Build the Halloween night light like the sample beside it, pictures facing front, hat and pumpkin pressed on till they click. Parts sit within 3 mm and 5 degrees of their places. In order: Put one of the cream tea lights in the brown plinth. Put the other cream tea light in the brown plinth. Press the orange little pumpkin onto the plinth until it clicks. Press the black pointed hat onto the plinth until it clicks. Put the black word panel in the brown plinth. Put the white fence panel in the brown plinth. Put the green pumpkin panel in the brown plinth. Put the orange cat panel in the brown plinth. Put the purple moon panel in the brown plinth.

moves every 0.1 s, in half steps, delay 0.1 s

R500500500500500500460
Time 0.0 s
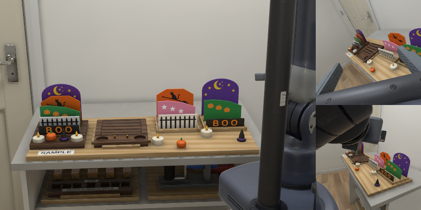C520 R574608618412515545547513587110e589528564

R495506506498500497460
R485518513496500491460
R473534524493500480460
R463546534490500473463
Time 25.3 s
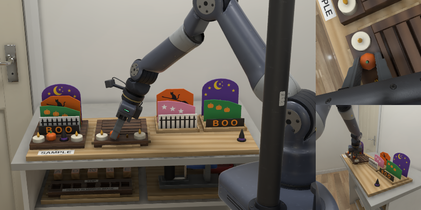C520 R462664635457590500503502600028e538553600

R503496500
hold
hold
hold
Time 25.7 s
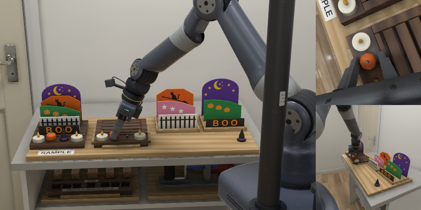C520 R462664635457590500503501600040e538553600

R503496498
R506476498
R516454501500502500500
R548450505500506500500
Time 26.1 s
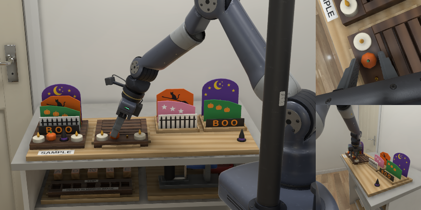C520 R462662634457590500503501600040e539552599

R581460506500510500500
R600476509500512500500
R606490509499514498500
R609498510499514498500
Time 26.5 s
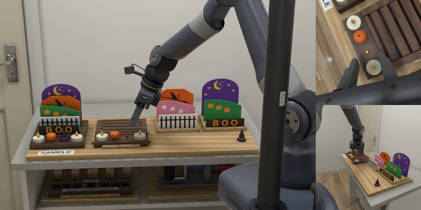C520 R480654636457590504511501599040e550543596

R609500507500514500500
R609500507500514500500
R609500507500514497500
R607500508500514497500
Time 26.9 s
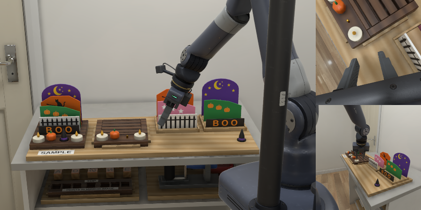C520 R503654638458590508522501598040e563537593

R607500508499514498500
R609500510499514498500
R606500509500512500500
R609500510500514500500
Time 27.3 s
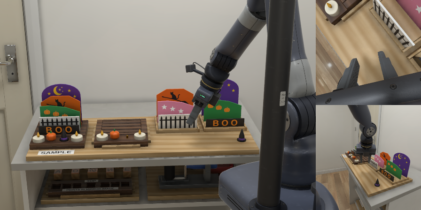C520 R526654640459590512532502595040e574534590

R607502508500514497500
R606502507500514497500
R607502508499514498500
R595502508499512498500
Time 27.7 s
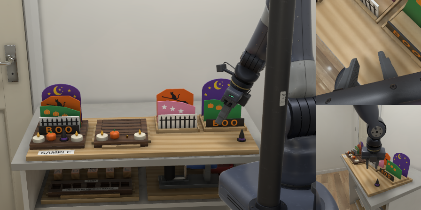C520 R550654642461590517542501591040e583532587

R579506507499510498500
R552514504499506498500
R528518504
R511512502500502497500
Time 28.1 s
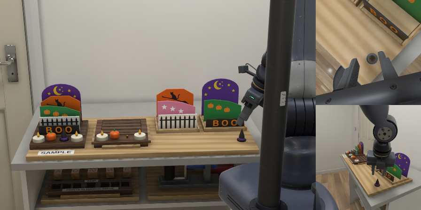C520 R564656643462591518547502588040e588531587

R503504500
hold
hold
R496522501501500502500
